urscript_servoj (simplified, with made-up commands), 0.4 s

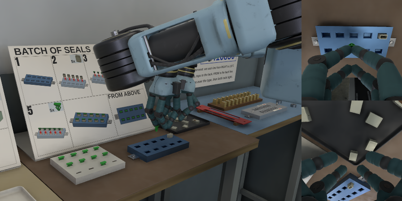R joints 42 61 -59 111 71 -77 -159, 430 -234 52, 4 18 -98, -92 -37 -10, 37, tips 19 -26 111, 19 27 111, -19 17 131, -19 -16 131. L joints 66 8 -83 93 -114 95 -24, 388 -50 86, -1 1 -100, -28 -96 -1, 0, tips 19 7 131, 19 -8 131, -19 -6 130, -19 5 131. Torso joints 738. Base. Camera 2 727 394, 46 -84 -27, -86 -50 8
right: servoj([0.7337, 1.0658, -1.0245, 1.9308, 1.2473, -1.3520, -2.7753])
right: rq_move(171)
right: set_thumb([0.019, -0.026, 0.111])
right: set_index([0.019, 0.027, 0.111])
right: set_middle([-0.019, 0.017, 0.131])
right: set_ring([-0.019, -0.016, 0.131])
left: servoj([1.1516, 0.1422, -1.4554, 1.6269, -1.9818, 1.6514, -0.4131])
left: rq_move(255)
left: set_thumb([0.019, 0.007, 0.131])
left: set_index([0.019, -0.008, 0.131])
left: set_middle([-0.019, -0.006, 0.130])
left: set_ring([-0.019, 0.005, 0.131])
set_torso([0.738])
set_base([0.000, 0.000, 0.0000])

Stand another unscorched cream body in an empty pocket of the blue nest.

right: servoj([0.7271, 1.0318, -1.0131, 1.8247, 1.3217, -1.3849, -2.6852])
right: rq_move(172)
right: set_index([0.019, 0.026, 0.110])
right: set_ring([-0.019, -0.016, 0.130])
left: servoj([1.1486, -0.0891, -1.4921, 1.4063, -2.0081, 1.6105, -0.3891])
left: set_thumb([0.019, -0.001, 0.127])
left: set_index([0.019, 0.006, 0.124])
left: set_middle([-0.019, 0.005, 0.125])
left: set_ring([-0.019, -0.007, 0.125])
set_base([0.000, 0.000, -0.0001])
